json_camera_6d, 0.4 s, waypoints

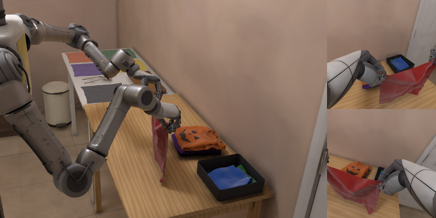R 14 64 1433, -4 66 75, 97 -15 19, 0, tips 18 48 133, 24 61 135, 6 57 134, -11 55 131. L -41 -37 1636, 17 98 -10, -97 15 -19, 0, tips 18 -48 132, 24 -60 135, 6 -60 134, -11 -55 131. Base. Camera 1747, 4 -90 -44
{"right": {"position": [0.014, 0.064, 1.433], "rotation": [-0.239, -0.737, 0.632, 0.970, -0.154, 0.187], "gripper": 0.000, "thumb": [0.018, 0.048, 0.133], "index": [0.024, 0.061, 0.135], "middle": [0.006, 0.057, 0.134], "ring": [-0.011, 0.055, 0.131]}, "left": {"position": [-0.041, -0.037, 1.636], "rotation": [0.172, -0.131, -0.976, -0.970, 0.148, -0.191], "gripper": 0.000, "thumb": [0.018, -0.048, 0.132], "index": [0.024, -0.060, 0.135], "middle": [0.006, -0.060, 0.134], "ring": [-0.011, -0.055, 0.131]}, "base": [0.000, 0.000, 0.000]}

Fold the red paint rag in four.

{"right": {"position": [0.008, 0.075, 1.435], "rotation": [-0.238, -0.737, 0.632, 0.970, -0.154, 0.186], "gripper": 0.000, "thumb": [0.019, 0.062, 0.126], "index": [0.023, 0.050, 0.131], "middle": [0.007, 0.055, 0.133], "ring": [-0.011, 0.056, 0.131]}, "left": {"position": [-0.047, -0.027, 1.640], "rotation": [0.172, -0.131, -0.976, -0.970, 0.148, -0.191], "gripper": 0.000, "thumb": [0.019, -0.061, 0.127], "index": [0.023, -0.049, 0.131], "middle": [0.006, -0.056, 0.133], "ring": [-0.011, -0.055, 0.131]}, "base": [0.000, 0.000, 0.000]}
